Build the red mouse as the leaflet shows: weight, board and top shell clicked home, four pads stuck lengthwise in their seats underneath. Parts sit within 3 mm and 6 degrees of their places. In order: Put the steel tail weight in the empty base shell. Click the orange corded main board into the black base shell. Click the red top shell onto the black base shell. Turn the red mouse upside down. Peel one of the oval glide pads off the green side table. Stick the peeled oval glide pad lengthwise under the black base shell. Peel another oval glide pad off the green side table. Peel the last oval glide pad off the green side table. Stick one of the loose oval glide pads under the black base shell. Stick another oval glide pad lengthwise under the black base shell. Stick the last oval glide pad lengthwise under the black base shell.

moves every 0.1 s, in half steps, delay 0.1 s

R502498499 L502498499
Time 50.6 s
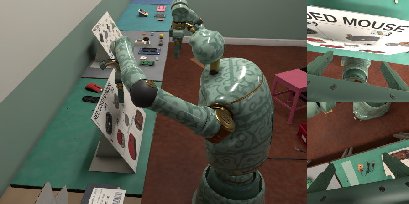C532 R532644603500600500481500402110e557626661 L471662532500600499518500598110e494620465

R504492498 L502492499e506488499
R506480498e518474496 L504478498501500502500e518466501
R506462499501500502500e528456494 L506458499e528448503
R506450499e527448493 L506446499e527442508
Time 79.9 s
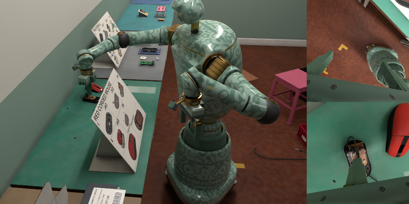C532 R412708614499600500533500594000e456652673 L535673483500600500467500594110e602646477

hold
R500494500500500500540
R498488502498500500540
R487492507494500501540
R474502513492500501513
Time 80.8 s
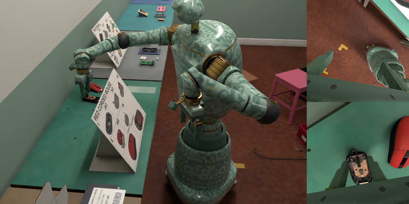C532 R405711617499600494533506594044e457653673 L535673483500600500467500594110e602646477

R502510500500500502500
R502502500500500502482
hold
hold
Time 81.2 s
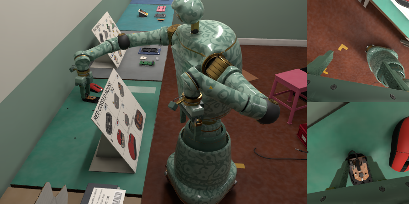C532 R405713617498600494533506594034e457655674 L535673483500600500467500594110e602646477

hold
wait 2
R502478500500498500500
R504456496502492498500
R512440481506478499500
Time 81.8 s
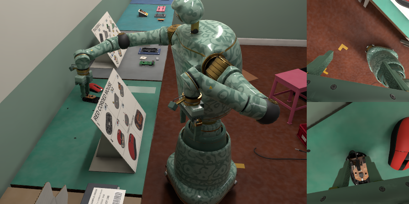C532 R405710617498600494532506595034e457654674 L535673483500600500467500594110e602646477

R520434462508466499500
R528442447506452499500
R534458435506442499500
R538474430504434500500
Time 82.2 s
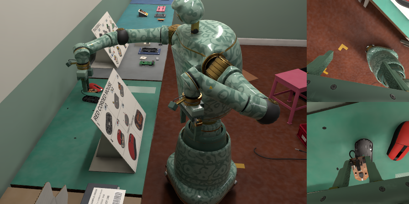C532 R410697608500600499502501600034e455645668 L535673483500600500467500594110e602646477

R540488430500432500500
R541498426498434498500
R537502424498442500500
R532504417498452500500
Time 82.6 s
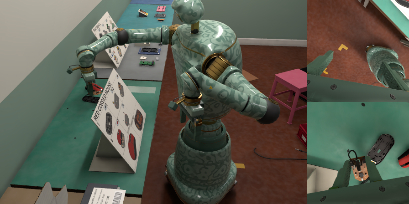C532 R419695592500600500454500589034e455642657 L535673484500600500467500594110e602646477

R519506420500466500500
R484512442500496500500
R455518471500526500500
R439520509500550502500
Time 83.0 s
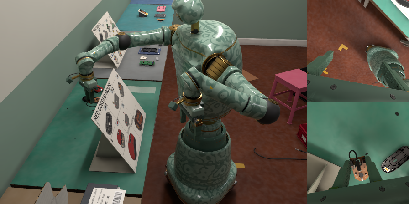C532 R419697578501600500442500581034e459642641 L535673483500600500467500594110e602646477

R437520543500564502500
R446520564500570502500
R457518576502572502500
R473518579502568502500
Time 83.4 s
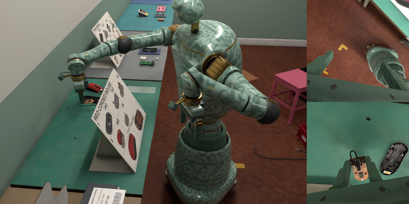C532 R407702587500600500485500599034e461645636 L535673483500600500467500594110e602646477

R483518581500562500500e478522584
R490516567500548500500
R495510546500532500500
R499504524502516500500
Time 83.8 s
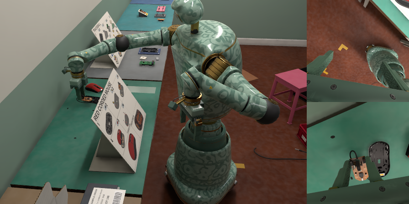C532 R403706602500600500526500596034e456649651 L535673484500600500467500594110e601646477

hold
hold
hold
R493516507
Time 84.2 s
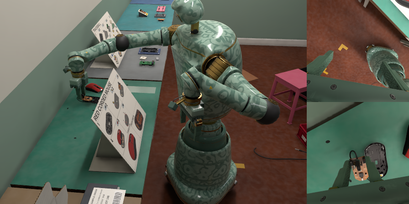C532 R403706604500600500530500595034e456649654 L535673483500600500467500594110e601646477

R490530517
R498526534
R509510547
R519502548
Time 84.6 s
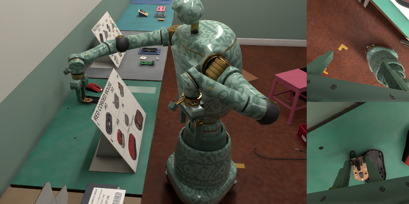C532 R402711609500600501530500595034e456652657 L535673483500600500467500594110e601646477

R526500539
R520498520
R507498507
hold
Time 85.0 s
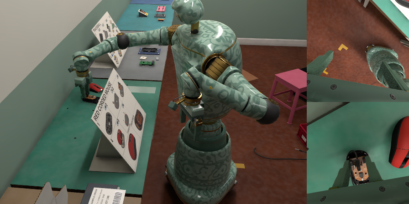C532 R406711616500600500530500595034e456652669 L535673484500600500467500594110e601646477

hold
R500504500
R500508500
R500512500
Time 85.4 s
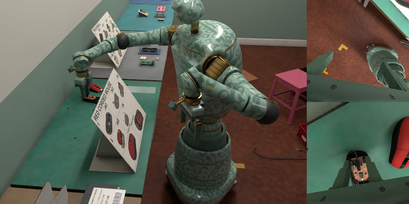C532 R406712616500600500530500595034e456652669 L535673483500600500467500594110e601646477

R500510500
R502506500
hold
hold
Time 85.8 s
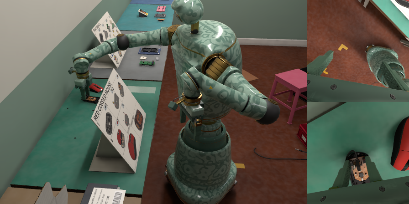C532 R406714615500600500530500595034e456654668 L535673483500600500467500594110e601646477

R500498500500500500510
hold
hold
hold
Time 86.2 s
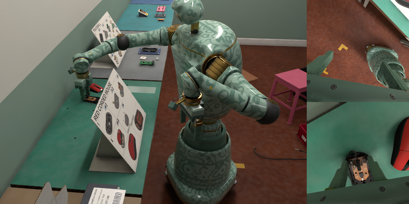C532 R406714615500600500530500595044e456654668 L535673483500600500467500594110e601646477

R502498500
R502488500
R500478500
R500474500
R502476500
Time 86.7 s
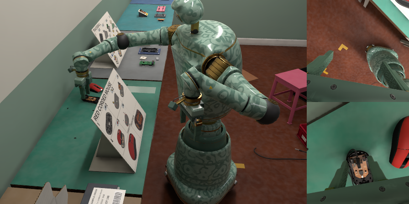C532 R406711615500600500530500595044e456652668 L535673483500600500467500594110e601646477

R514486498
R527496493
R531502489
R529502489
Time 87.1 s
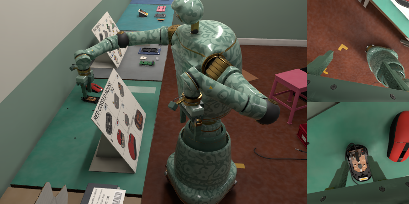C532 R409709614500600501530499595044e456651670 L535673483500600500467500594110e601646477

R519502494498502500500
R508500499498502500460
R502500500500500500460
R500498500500500500464
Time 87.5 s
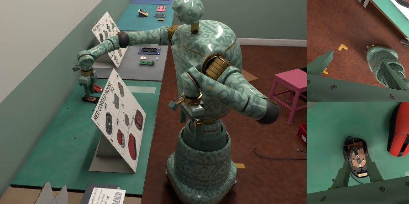C532 R413709613500600500531500595020e456652673 L535673483500600500467500594110e601646477

hold
hold
hold
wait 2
R502516500500498500500
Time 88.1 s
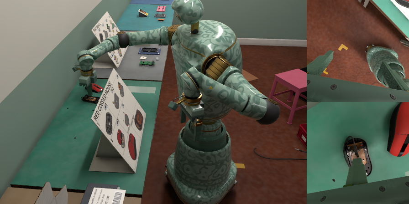C532 R413709613500600500531500595000e456652672 L535673483500600500467500594110e601646477

R502530502
R502534502500498500500
R500528500
R502518500
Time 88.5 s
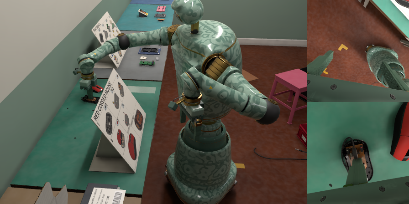C532 R413714613500600500530500595000e456654672 L535672483500600500467500594110e601646477

hold
hold
hold
R502500500
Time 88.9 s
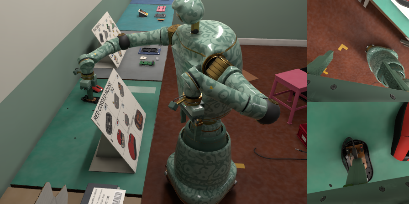C532 R413714613499600500530501595000e457655672 L536673484500600500467500594110e601646477

R502484500
R500468500
R500460500
R502476500
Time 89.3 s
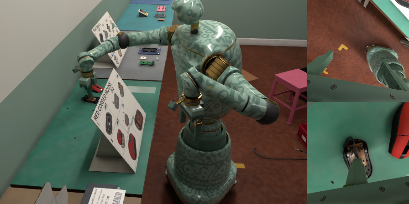C532 R412710613500600500530500595000e456653672 L535673483500600500467500594110e601646477

R502492500
hold
hold
R515498492500488500510
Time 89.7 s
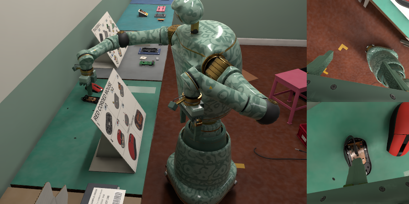C532 R413708613500600500530500595000e456651673 L535673483500600500467500594110e601646477

R533498478500474500500
R552500464500458500500
R566502453500446500506
R561516457500444500500
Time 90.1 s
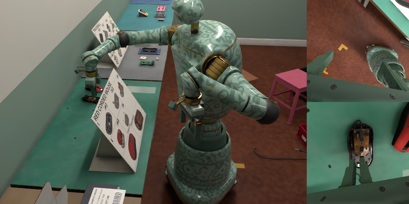C532 R421709607500600500506500600016e456651672 L535673483500600500467500594110e601646477

R548532469500450500500
R526536483498466498500
R509530495498480498500
R502516500
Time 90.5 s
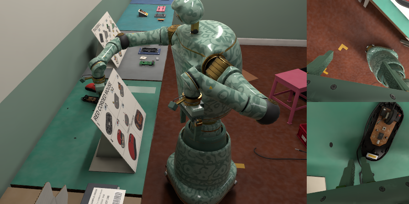C532 R429715602500600500475500597016e456653670 L535673483500600500467500594110e601646477

R502504502500498500497
hold
R500502500500500500497
hold
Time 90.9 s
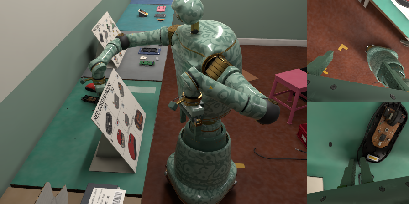C532 R429716602500600500472500596010e456654670 L535673483500600500467500594110e601646477

R502502500500500500497
hold
R502502500500502500497
hold
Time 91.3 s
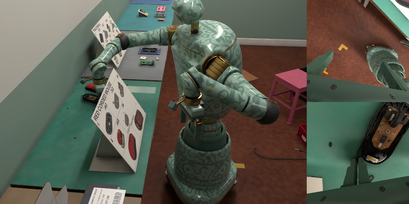C532 R430716602499600500472499596000e456654670 L535673483500600500467500594110e601646477

R498498500
R489490493
R479484486
R466486480
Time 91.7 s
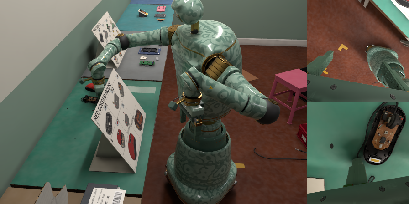C532 R428715601499600500473500596000e456654669 L535673483500600500467500594110e601646477

R458494477
R464506478
R476514483500500500500
R489510493
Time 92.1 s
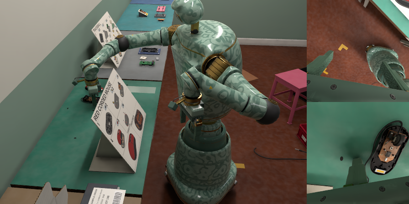C532 R420715596500600500473500596000e456652660 L535673483500600500467500594110e601646477

R496504498498500500516
hold
hold
hold
